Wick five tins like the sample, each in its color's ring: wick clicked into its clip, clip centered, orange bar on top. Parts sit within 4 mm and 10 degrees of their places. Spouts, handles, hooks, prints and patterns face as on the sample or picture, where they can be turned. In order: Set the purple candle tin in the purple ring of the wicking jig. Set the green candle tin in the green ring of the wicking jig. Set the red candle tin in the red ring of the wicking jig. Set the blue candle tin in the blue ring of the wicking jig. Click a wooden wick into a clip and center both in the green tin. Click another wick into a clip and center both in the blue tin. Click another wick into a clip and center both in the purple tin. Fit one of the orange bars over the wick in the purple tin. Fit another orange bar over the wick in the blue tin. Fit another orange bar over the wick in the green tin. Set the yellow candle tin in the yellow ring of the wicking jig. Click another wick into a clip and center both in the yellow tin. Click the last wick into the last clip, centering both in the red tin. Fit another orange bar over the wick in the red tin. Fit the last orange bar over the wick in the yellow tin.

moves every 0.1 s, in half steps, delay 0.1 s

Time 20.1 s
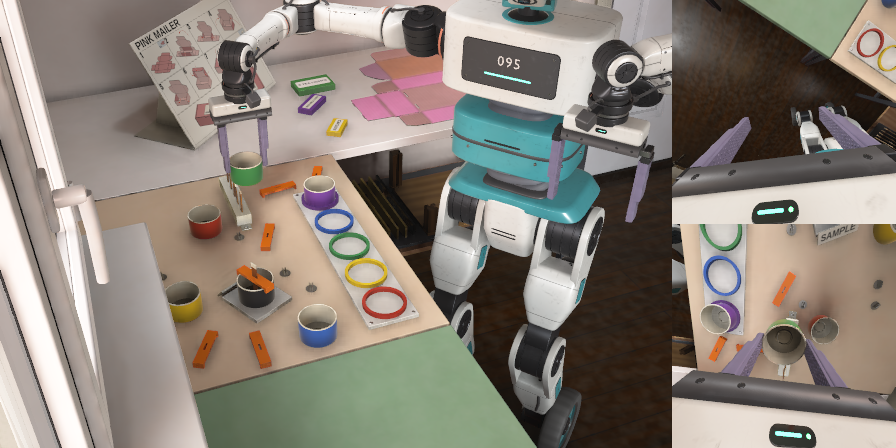C535 R443734639499600501406499466074e473668707 L606697541500600500416500554128e679621555

R593532445e485506471
R593532445e483506462
R593532445
R593532445
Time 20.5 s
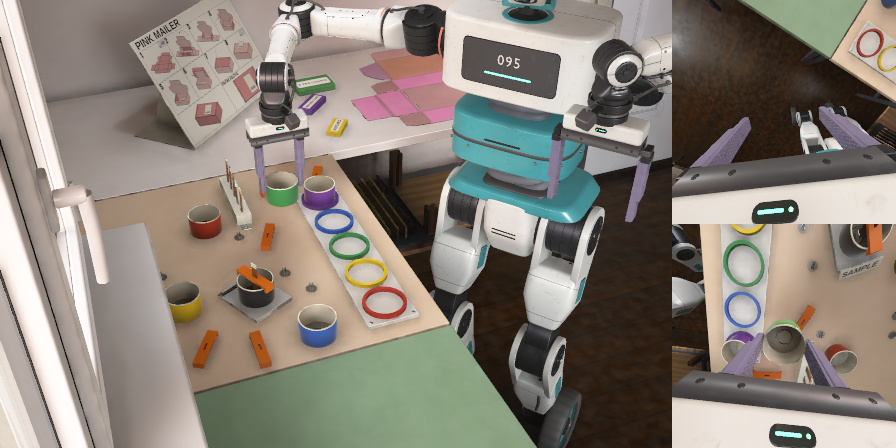C535 R464740627500600501406500466074e470670701 L605697541500600500416500554128e679621555

R592532447
R592532447
R591532448
R583532452
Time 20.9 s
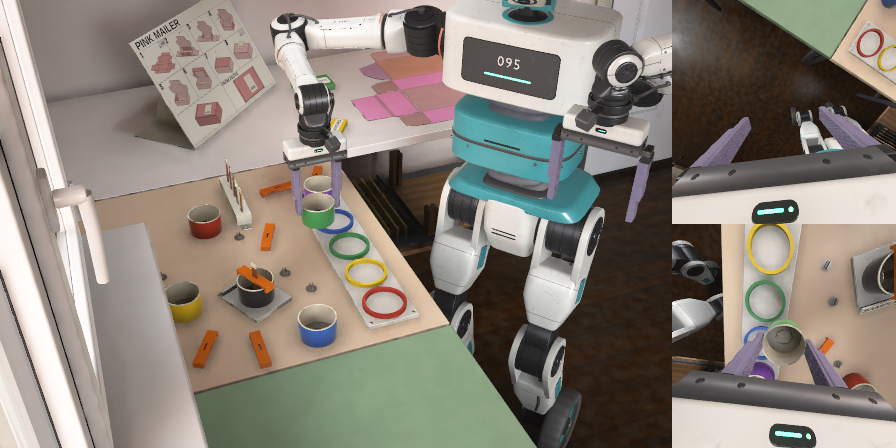C535 R484747615500600501406500466074e467675687 L605697541500600500416500554128e679621555

R561530465
R539526478
R519516490
R505508497
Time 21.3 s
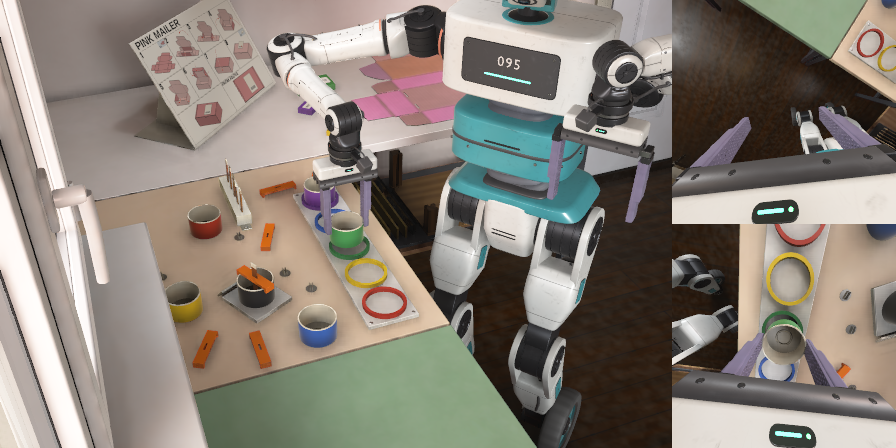C535 R498754607500600501406500466074e466681674 L606697541500600500416500554128e679621555

hold
hold
hold
R497506500
R497512500
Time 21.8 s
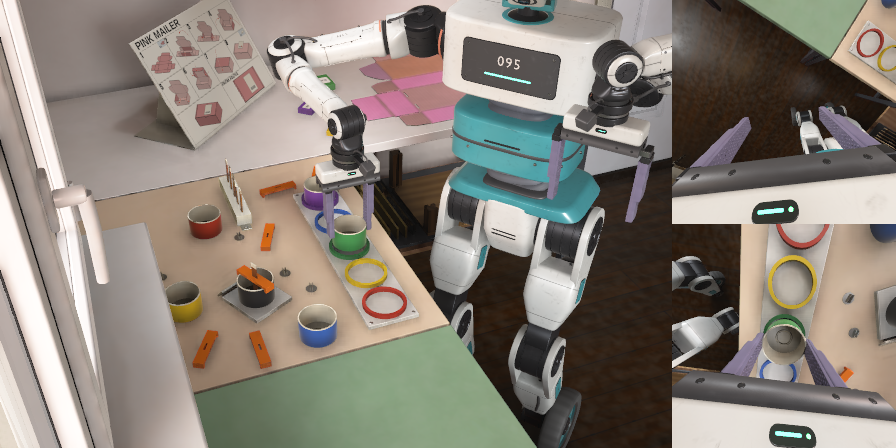C535 R499755606500600500406500466074e466682674 L606697541500600500416500554128e679622555

R500516500
R500516500
R500512500
R500506500500500500512
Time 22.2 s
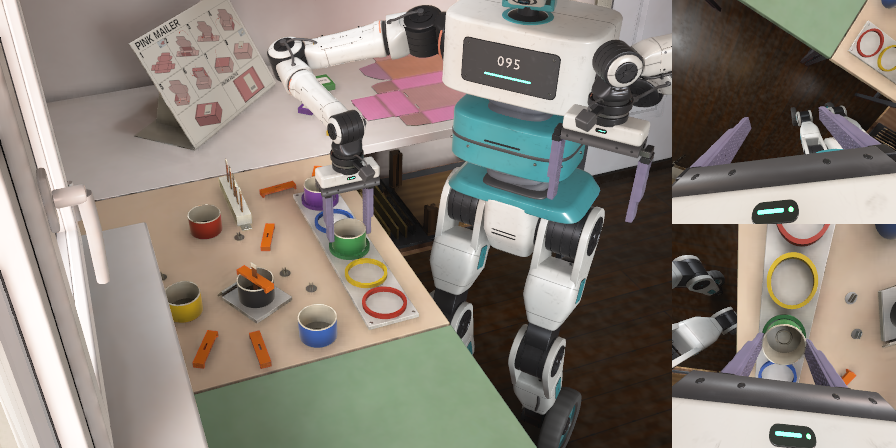C535 R499758606500600500406500466074e467683674 L605697541500600500416500554128e679622555

hold
hold
hold
hold
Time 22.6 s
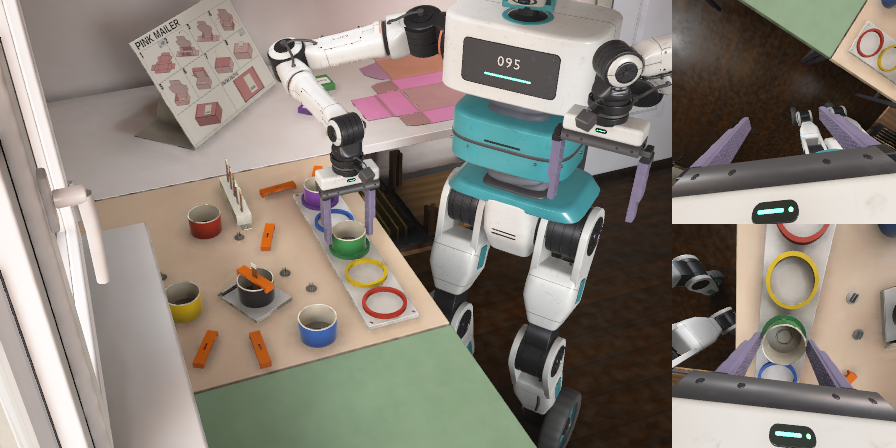C535 R499759606500600500406500466086e467683674 L606697541500600500416500554128e679622555

hold
R500484500
R496468499
R473460498
R446462499500500500513e496472520
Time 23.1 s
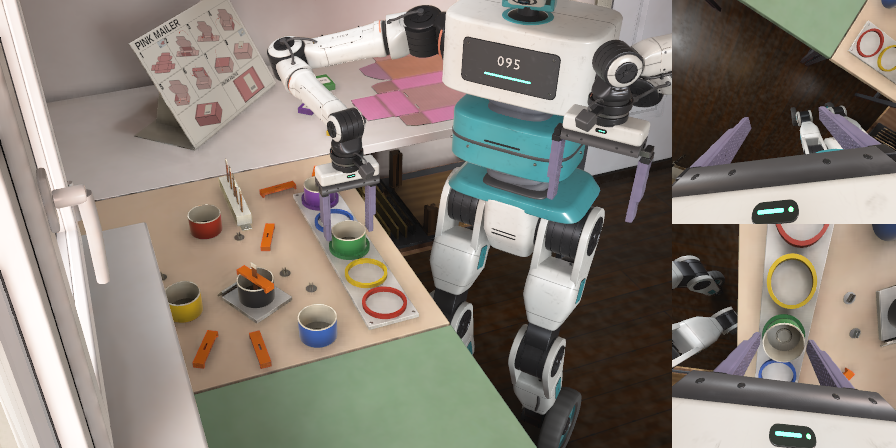C535 R498756606500600500406500466086e466682674 L605697541500600500416500554128e679622555

R419472500
R405486501
R398496506
R397500510
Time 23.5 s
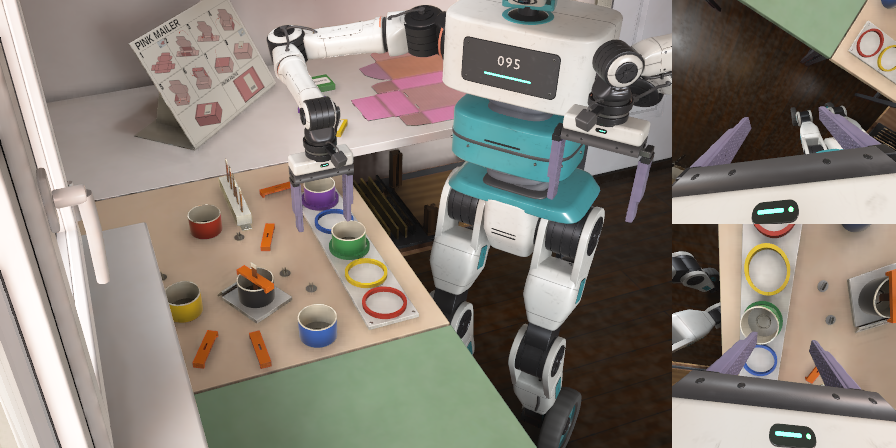C535 R482750606500600500406500466099e466677679 L606697541500600500416500554128e679621555

R398502516
R401502518
R400502523
R401504527500500503500
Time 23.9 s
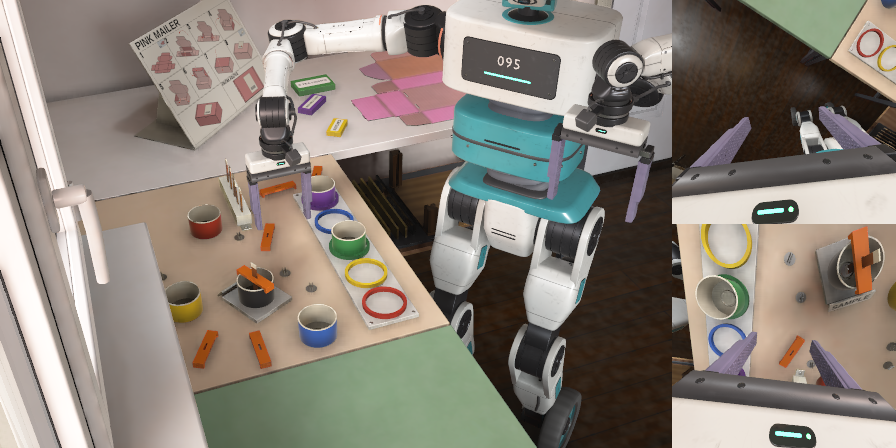C535 R460750609501600500406501466099e466676684 L606697541500600500416500554128e679621555

R402504532
R404502536
R405502541
R409504543
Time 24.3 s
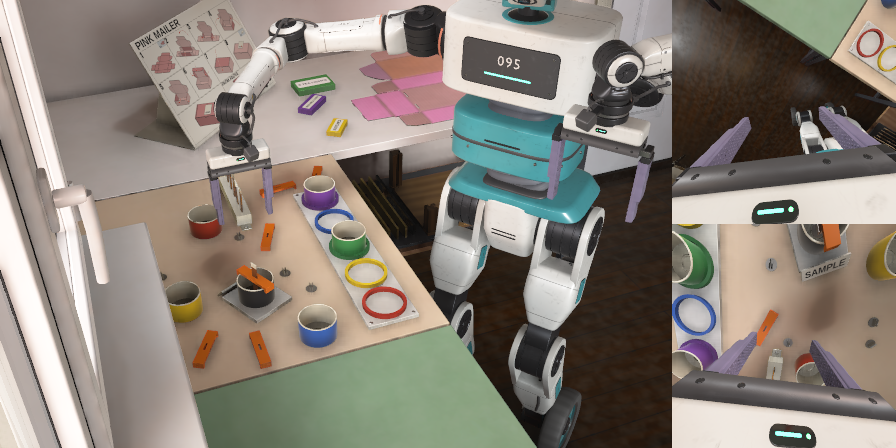C535 R439750616500600500406501466099e466676685 L606697541500600500416500554128e679621555

R414504545
R424506543
R443510533
R463514521
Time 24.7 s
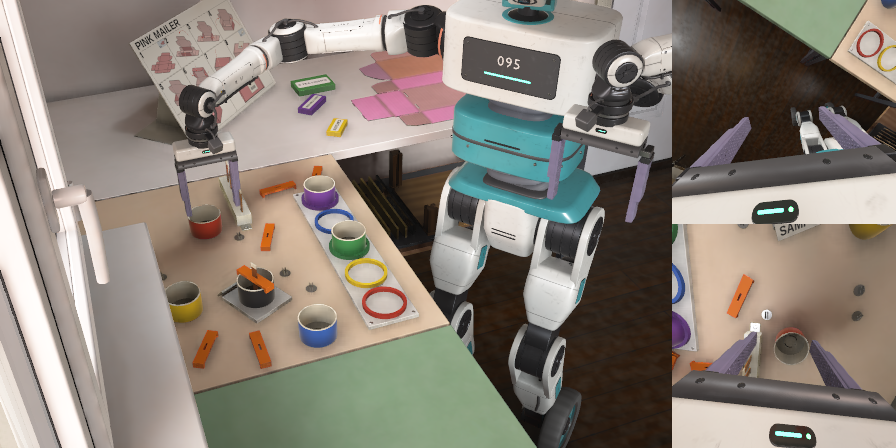C535 R420751626501600500406501466099e466676684 L605697541500600500416500554128e679621555

R484512510
R495506503
R500502500
hold
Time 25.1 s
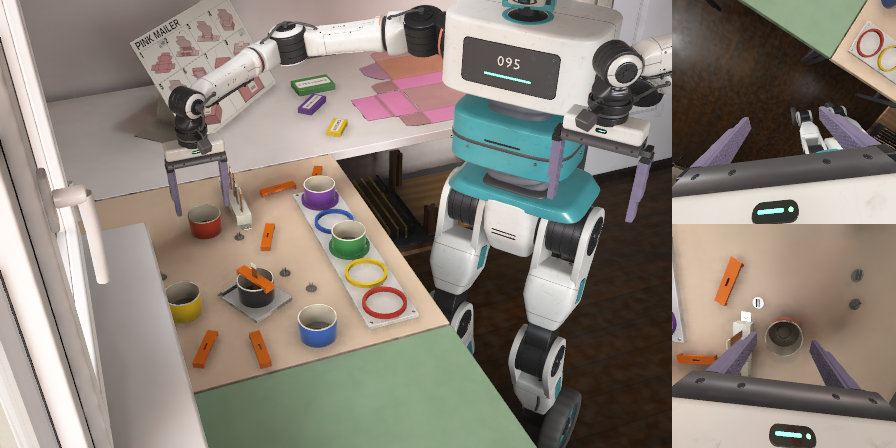C535 R415754629500600500406500466099e466677683 L605697541500600500416500554128e679621555

hold
hold
R500510500e500494500
R500522500
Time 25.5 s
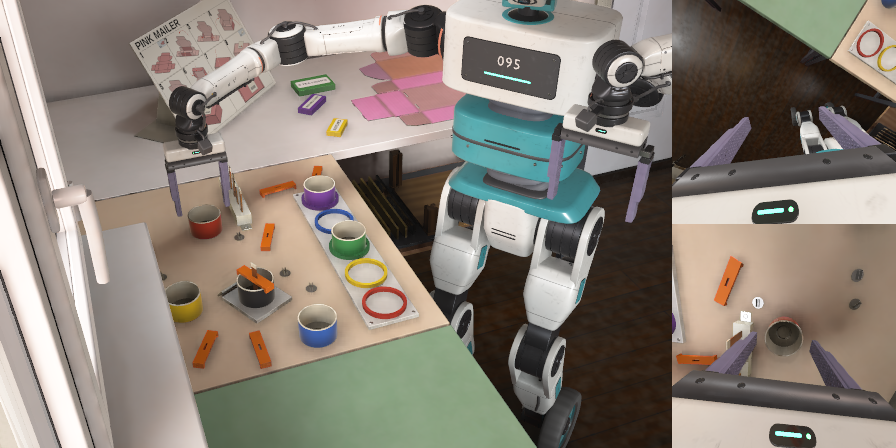C535 R415754629500600500406500466099e466677683 L606697541500600500416500554128e679621555

R500528500
R500530500
R500526500
R500518500
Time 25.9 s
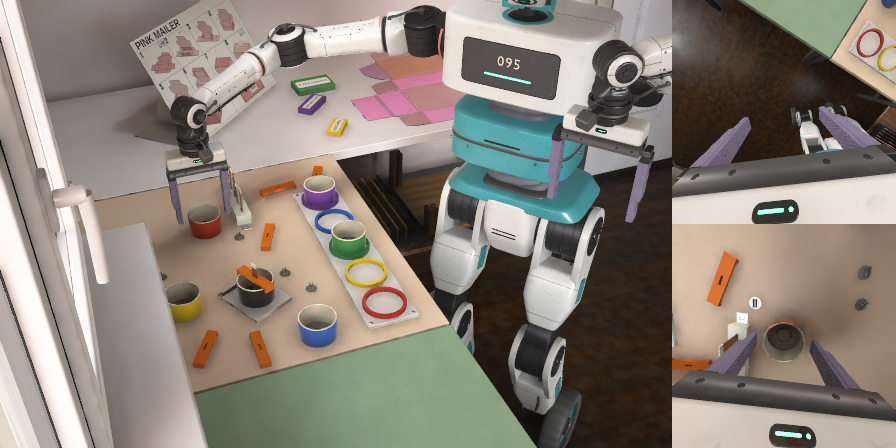C535 R415760629500600500406500466099e466678682 L605697541500600500416500554128e679622555

hold
hold
R501500498500500500470
hold
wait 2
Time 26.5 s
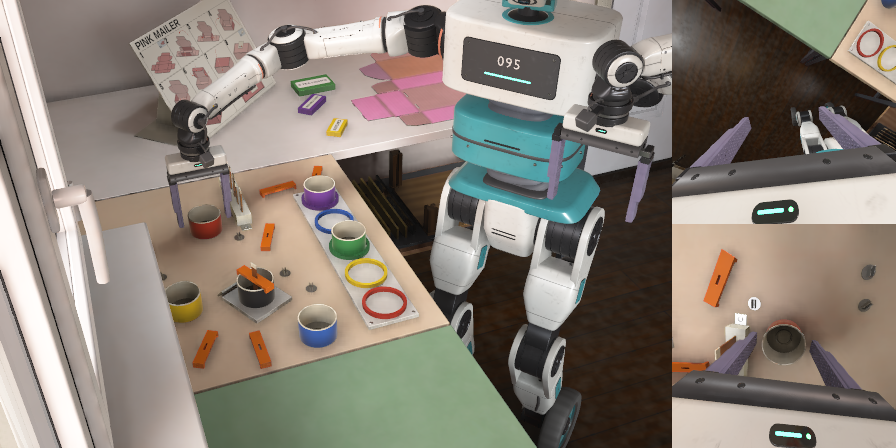C535 R415761629500600500406500466099e466678681 L605697541500600500416500554128e679622555

hold
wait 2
R499500502500500500494
hold
hold
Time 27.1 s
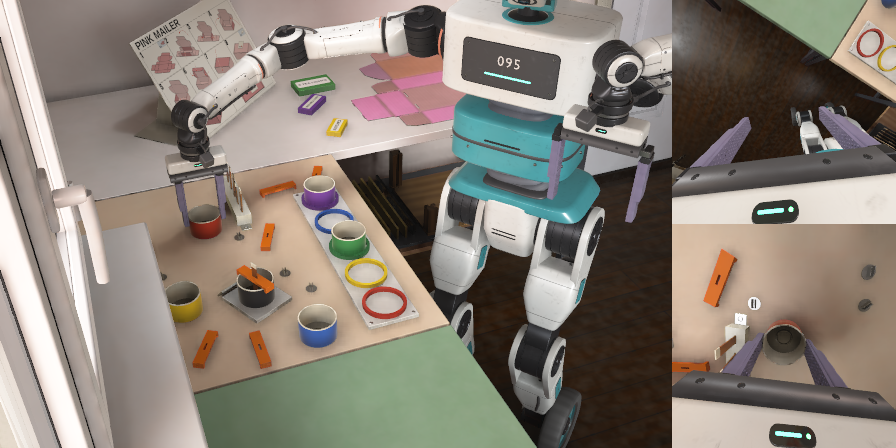C535 R415761629500600500406500466074e466678681 L606697541500600500416500554128e679622555

hold
R510482495
R523462485
R547454466
R568458450
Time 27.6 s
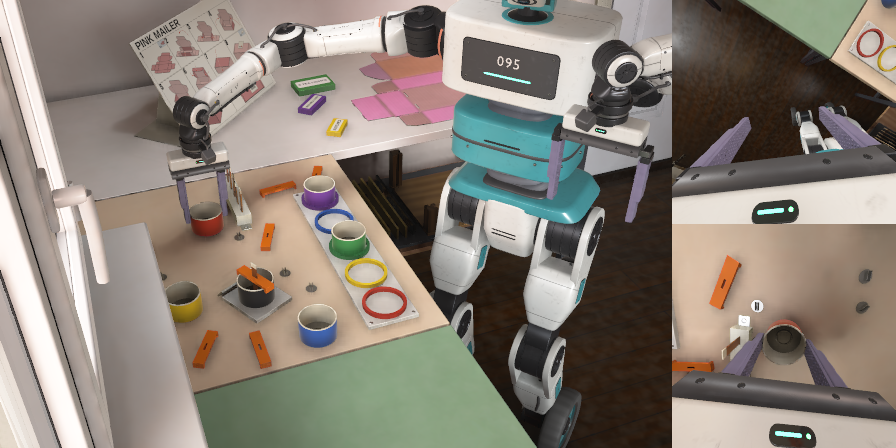C535 R417758627500600500406500466074e466677683 L605697541500600500416500554128e679622555

R583468442
R587480440
R589490439
R590494437
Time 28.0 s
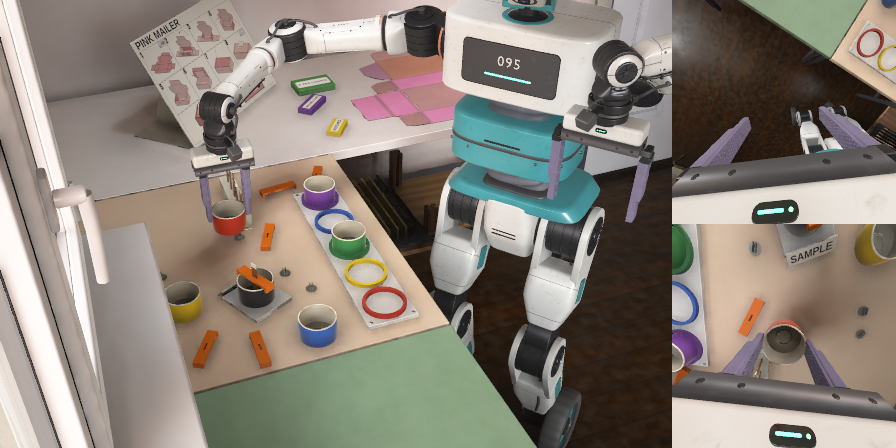C535 R434751616499600500406499466074e466675683 L606697541500600500416500554128e679622555

R588498436
R587500437
R589502439
R589502439e501504446
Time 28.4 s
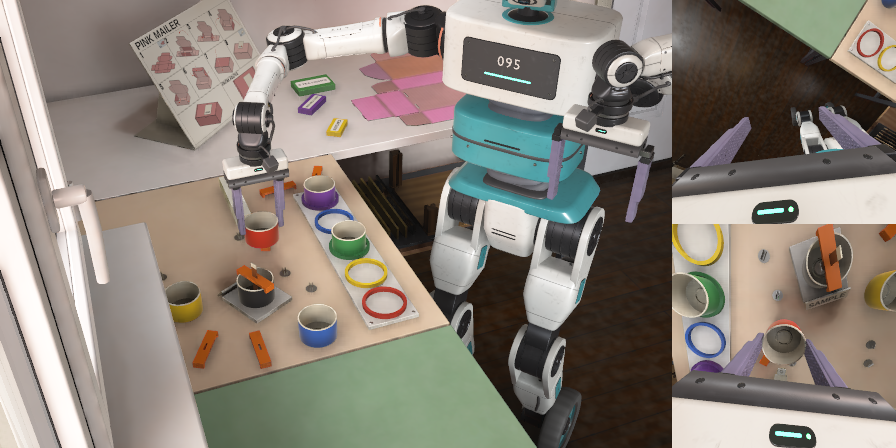C535 R453750602499600501406500466074e466677675 L606697541500600500416500554128e679621555

R589504439
R588504436
R590506437
R589504439
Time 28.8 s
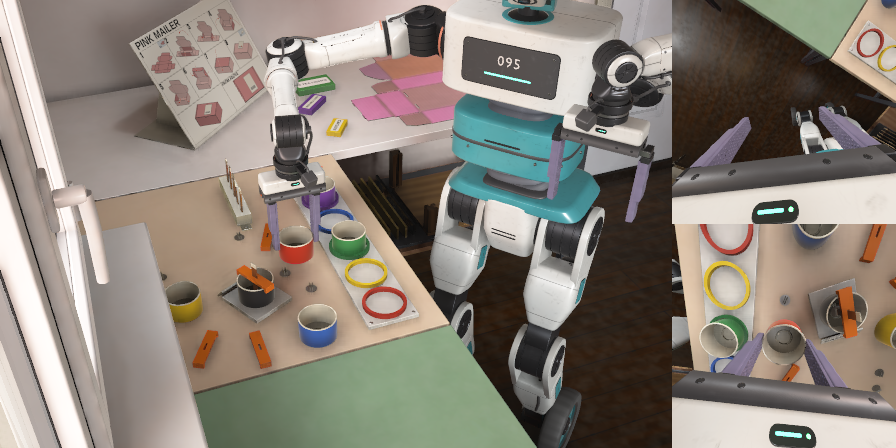C535 R473751588499600501406500466074e467679662 L605697541500600500416500554128e679621555

R589504439
R587504437
R589502439
R589502439
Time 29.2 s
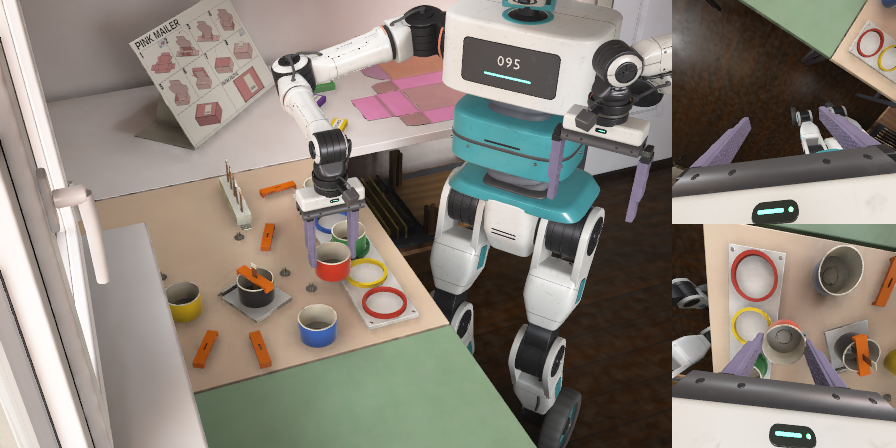C535 R493752574500600501406500466074e471682646 L605697541500600500416500554128e679621555

R586504439
R579508444
R559512458
R538514474
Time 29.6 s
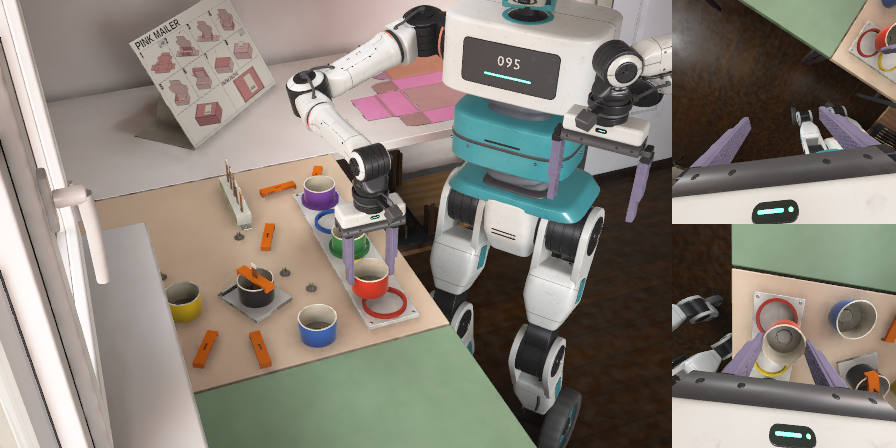C535 R511753561500600501406500466074e481684629 L606697541500600500416500554128e679621555

R516510487
R504506495
hold
hold
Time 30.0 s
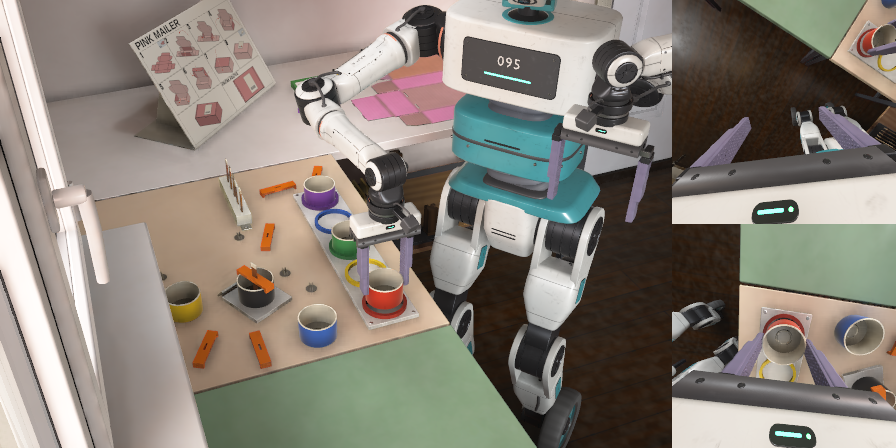C535 R516755558500600501406500466074e484685625 L605697541500600500416500554128e679621555

hold
R500506500
R500512500
R502518501
R500518500
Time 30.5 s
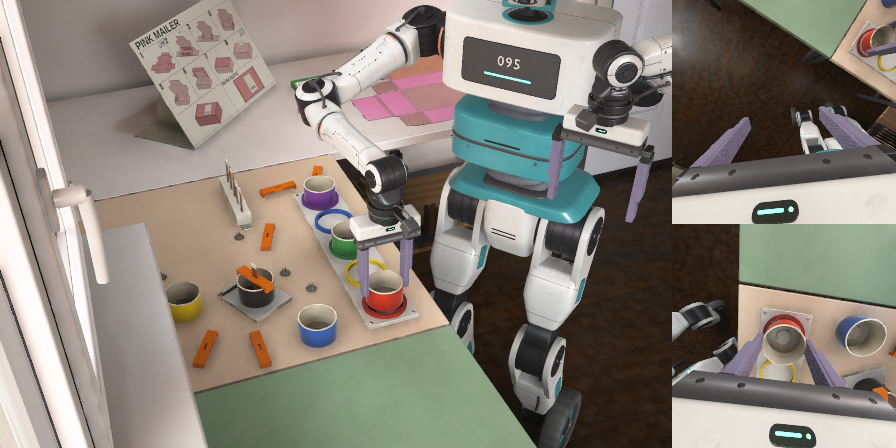C535 R516756558500600501406500466074e484686625 L606697541500600500416500554128e679621555

R500512500
R500506500500500500512
hold
hold
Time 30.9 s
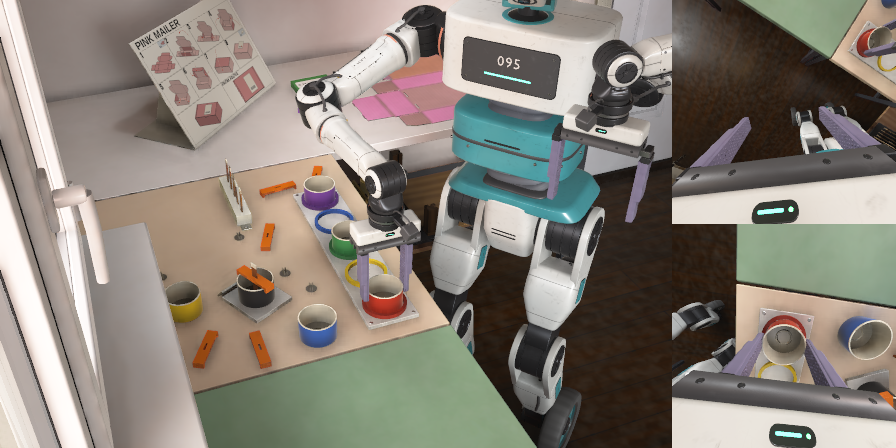C535 R516759558500600500406500466074e485687625 L605697541500600500416500554128e679621555

hold
hold
hold
R500484500
R496466499
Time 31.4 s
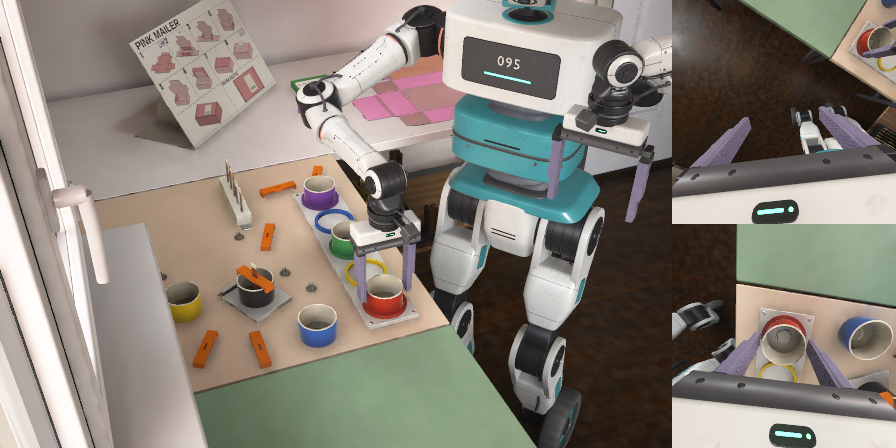C535 R516759558500600500406500466086e485687625 L606697541500600500416500554128e679621555

R481456489
R461458478500500500513
R440470465
R425482455
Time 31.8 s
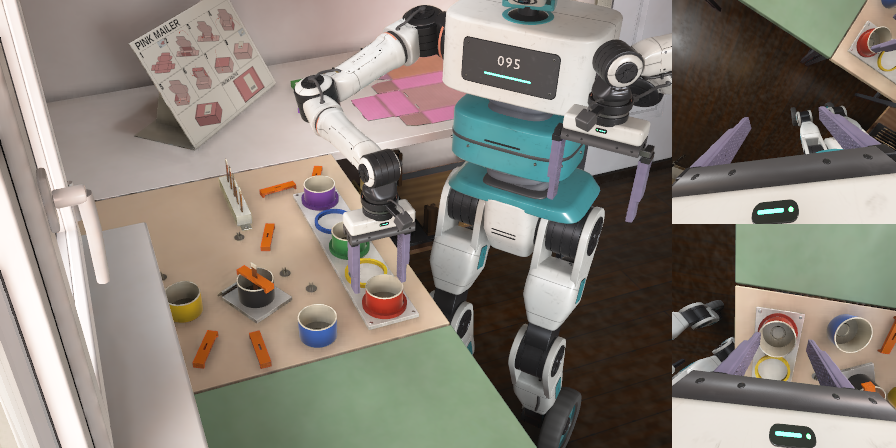C535 R512751555500600500406500466086e484683625 L606697541500600500416500554128e679621555

R416492450
R416498450
R421508454
R428514458
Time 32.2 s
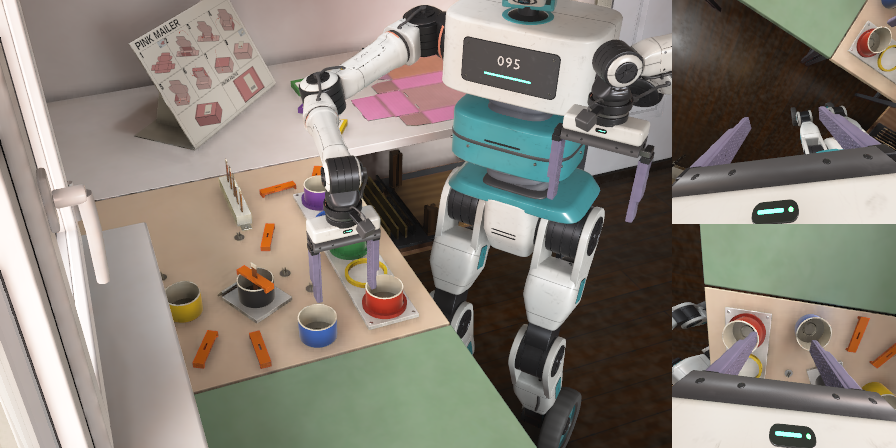C535 R495749545500600501406501466099e488679619 L605697541500600500416500554128e679621555

R449520470
R473522482
R488518492
R495510496
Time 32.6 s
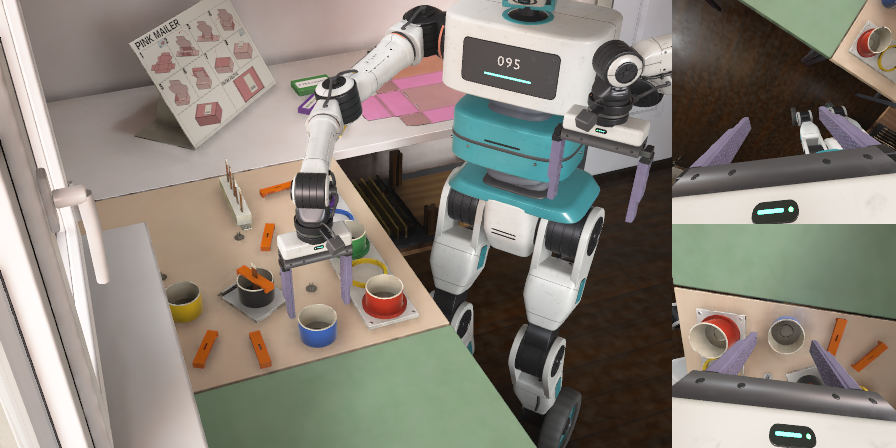C535 R484752539501600501406501466099e496679612 L606697541500600500416500554128e679621555

hold
hold
hold
R500510500
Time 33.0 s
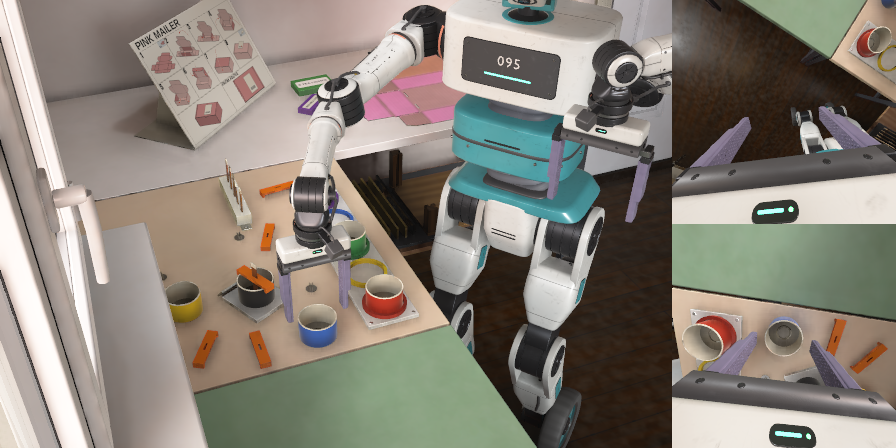C535 R483754539500600500406500466099e496680612 L605697541500600500416500554128e679621555

R500522500
R501530498
R501532498
R502524501
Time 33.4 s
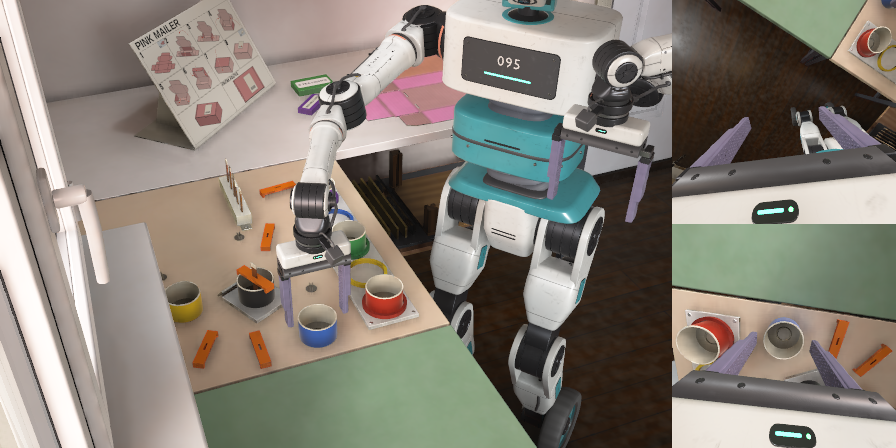C535 R483758538500600500406500466099e497681611 L605697541500600500416500554128e679621555

R500516500
hold
hold
hold
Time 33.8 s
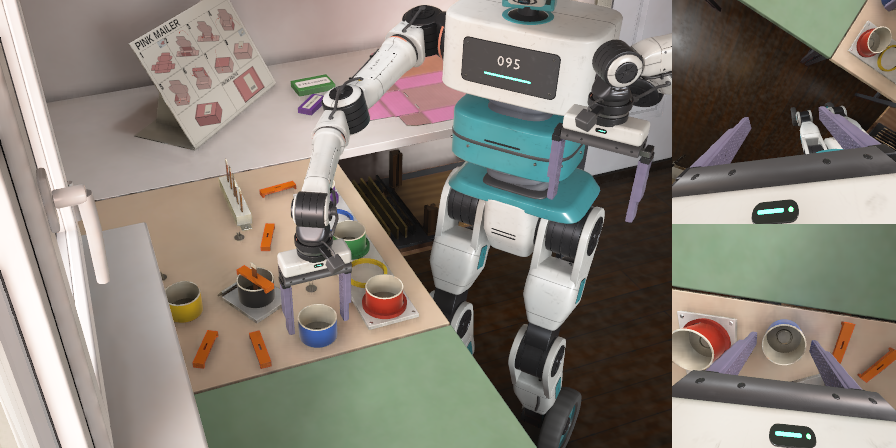C535 R483762538500600500406500466099e499683611 L605697541500600500416500554128e679621555

R500500500498500499470
hold
R499502502500500500500
hold
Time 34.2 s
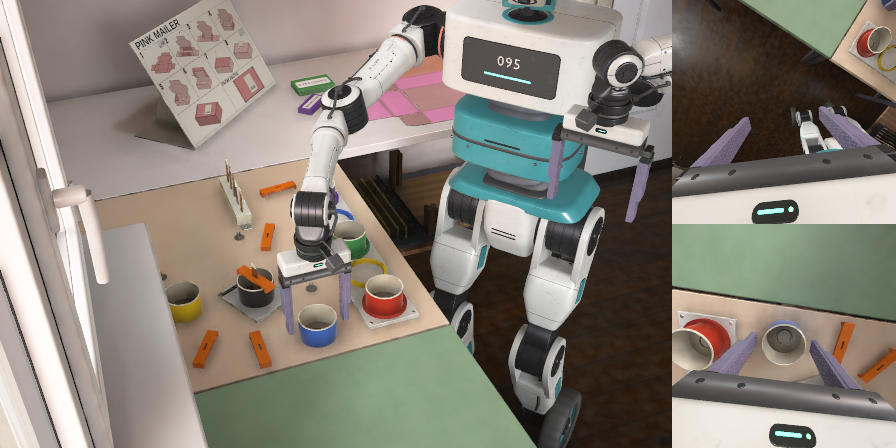C535 R483762538500600500406500466096e498683611 L605697541500600500416500554128e679621555

R500500500
hold
hold
R500500500500500500494
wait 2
R502482513
R503464531
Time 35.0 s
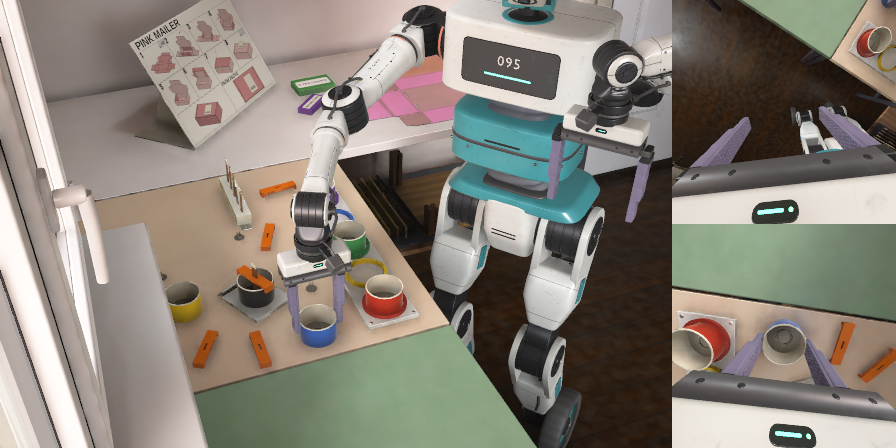C535 R483762538500600500406500466074e498683611 L605697541500600500416500554128e679621555

R502458554
R506462573
R507464587
R508466599
